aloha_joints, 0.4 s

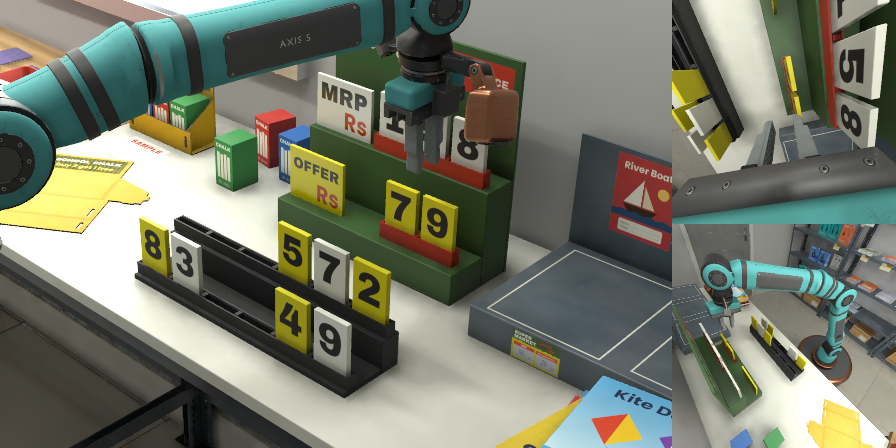R joints 29 20 64 1 93 69, 766 -383 211, 4 0 -100, 99 -14 4, 26. Camera -415 -1052 844, 73 50 -48, 57 -82 1
[0.503, 0.351, 1.125, 0.018, 1.620, 1.207, 0.24]

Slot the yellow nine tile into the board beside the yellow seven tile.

[0.493, 0.194, 1.242, 0.018, 1.662, 1.217, 0.24]
